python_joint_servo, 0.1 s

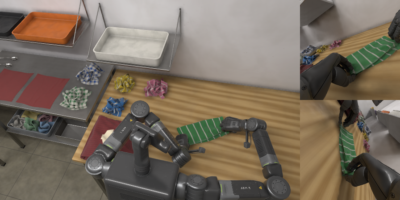R joints 77 77 -60 98 119 -63 -79, 518 -339 29, 35 6 -94, 6 99 9, 14, tips 15 32 125, 21 60 125, 4 62 126, -13 61 122, -28 61 110. L joints 112 -17 -101 112 56 -115 152, 386 -133 28, 33 -13 -93, -88 -40 -26, 15, tips 15 -32 124, 21 -62 125, 4 -62 125, -13 -62 121, -28 -64 110. Torso joints 135. Base. Camera -302 -248 1293, 58 25 -78, 27 -96 -10
right.servo_j([1.349, 1.336, -1.042, 1.717, 2.071, -1.101, -1.384])
right.gripper.move(0.014)
right.move_thumb(0.015, 0.032, 0.125)
right.move_index(0.021, 0.060, 0.125)
right.move_middle(0.004, 0.062, 0.126)
right.move_ring(-0.013, 0.061, 0.122)
right.move_little(-0.028, 0.061, 0.110)
left.servo_j([1.963, -0.292, -1.761, 1.954, 0.973, -2.003, 2.653])
left.gripper.move(0.015)
left.move_thumb(0.015, -0.032, 0.124)
left.move_index(0.021, -0.062, 0.125)
left.move_middle(0.004, -0.062, 0.125)
left.move_ring(-0.013, -0.062, 0.121)
left.move_little(-0.028, -0.064, 0.110)
torso.move(0.135)
base.move(0.000, 0.000, 0.000)

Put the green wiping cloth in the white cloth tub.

right.servo_j([1.344, 1.349, -1.040, 1.718, 2.083, -1.103, -1.396])
right.gripper.move(0.018)
right.move_thumb(0.015, 0.031, 0.125)
right.move_index(0.021, 0.062, 0.125)
right.move_middle(0.004, 0.063, 0.126)
right.move_ring(-0.013, 0.063, 0.122)
right.move_little(-0.028, 0.064, 0.110)
left.servo_j([1.927, -0.267, -1.727, 1.969, 0.951, -1.996, 2.615])
left.gripper.move(0.019)
left.move_thumb(0.015, -0.029, 0.124)
left.move_index(0.021, -0.064, 0.125)
left.move_middle(0.004, -0.064, 0.125)
left.move_ring(-0.013, -0.064, 0.121)
left.move_little(-0.028, -0.066, 0.110)
